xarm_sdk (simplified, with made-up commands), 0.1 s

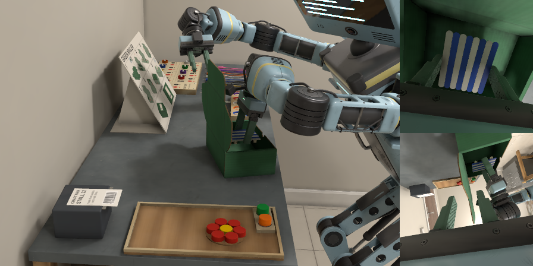R 613 -137 234, -17 80 -58, -98 -19 2, 36. L 493 69 87, 20 4 -98, 18 -98 0, 81. Base. Camera 673 1438 665, -4 -92 -39, -100 3 2
right.set_servo_cartesian([612.6, -136.9, 233.8, 177.9, 54.7, -80.7])
right.set_gripper_position(282)
left.set_servo_cartesian([492.7, 69.3, 87.4, -179.8, -11.9, 10.3])
left.set_gripper_position(625)
base.move(0.0, 0.0, 0.0)

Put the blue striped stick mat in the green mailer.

right.set_servo_cartesian([613.0, -136.5, 234.1, 177.9, 54.7, -80.7])
left.set_servo_cartesian([494.7, 68.2, 39.6, -179.9, -11.9, 10.3])
left.set_gripper_position(604)
base.move(0.0, 0.1, 0.0)
